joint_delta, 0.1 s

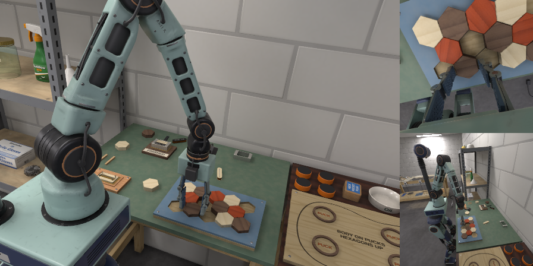R joints 24 24 -18 136 19 22 -58, 281 -210 32, 0 1 -100, 1 -100 -1, 58. Torso joints 405. Base. Camera -383 -426 657, 84 27 -47, 35 -93 8

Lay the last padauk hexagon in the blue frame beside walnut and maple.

R499498499500499502501514 B500500500
